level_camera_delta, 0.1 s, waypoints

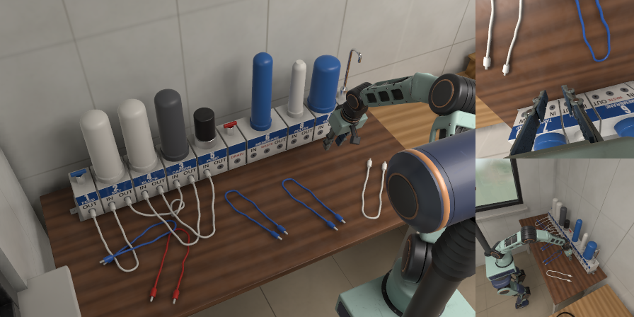R 312 1174 1149, -12 95 28, -91 1 -41, 37. Base. Camera 1298, -1 74 68, 100 1 0

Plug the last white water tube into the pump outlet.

R500501501500500501500 B500492500
